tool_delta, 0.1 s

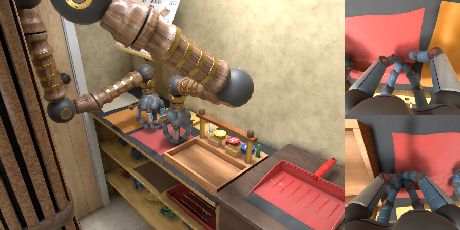R -17 711 1124, -5 100 7, 11 -7 99, 4, tips 0 -10 180, 14 0 180, 0 13 181, -13 3 180. L -130 711 1272, 7 100 -6, -99 7 11, 29, tips 0 37 177, 16 -1 181, 0 -12 180, -15 -2 180. Base. Camera 1531, -2 46 89, 100 5 0

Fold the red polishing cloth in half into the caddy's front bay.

R498499503500500500496t500520487i470500480m500470480r526497481 L499503504499500500503t500504502i497501497m500501499r507502499 B500500500
